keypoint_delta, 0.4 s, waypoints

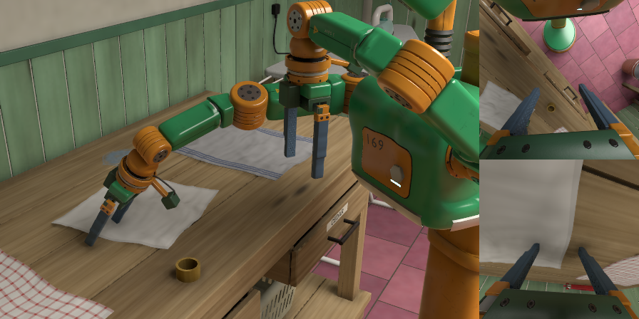R -264 585 971, -49 85 20, -37 0 -93, 80. L 104 388 858, 0 100 0, 40 0 -91, 80. Camera 1451, 0 41 91, 100 0 0

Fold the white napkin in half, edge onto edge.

R499500500500500500500500500 L499500500500501499500501499
